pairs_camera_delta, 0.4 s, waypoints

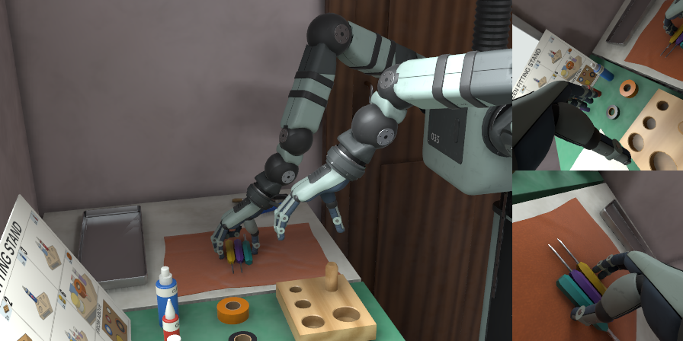R -39 172 1323, 1 93 36, -99 7 -13, 58, tips 13 4 105, 20 75 106, 6 74 105, -8 34 55. L 90 96 1031, 3 94 35, 100 -4 3, 81, tips 13 10 103, 18 -89 104, 3 -89 105, -11 -90 102. Base. Camera 639, -2 -94 -35

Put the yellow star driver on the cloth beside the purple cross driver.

R: position x=+0 y=+0 z=+0 grip=-15 thumb thumb_x=+0 thumb_y=+12 thumb_z=-1 index index_x=-1 index_y=-6 index_z=+0 middle middle_x=+0 middle_y=-6 middle_z=-1 ring ring_x=+0 ring_y=+0 ring_z=-2 | L: position x=+0 y=+0 z=+0 rotation rx=-0.1 ry=+0.0 rz=+0.0
